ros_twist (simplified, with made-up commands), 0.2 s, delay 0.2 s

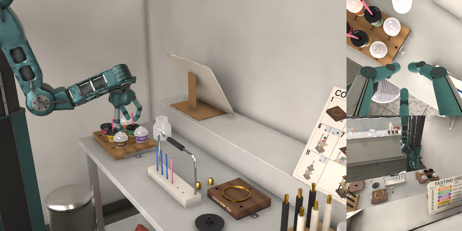R 207 373 183, -4 35 -94, 93 -33 -17, 44, tips 0 -18 152, 15 9 152, -48 28 152. Base. Camera 1189 -642 736, -57 74 -36, 80 60 -3

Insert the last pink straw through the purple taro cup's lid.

twist: {linear: {x: 0.255, y: -0.092, z: 0.023}, angular: {x: 0.03, y: 0.03, z: -0.69}}
gripper: {position: 0.044}
thumb: {thumb_x: 0.000, thumb_y: 0.000, thumb_z: 0.000}
index: {index_x: 0.000, index_y: 0.000, index_z: 0.000}
middle: {middle_x: 0.000, middle_y: 0.000, middle_z: 0.000}
cmd_vel: {linear: {x: 0.000, y: 0.000}, angular: {z: 0.00}}
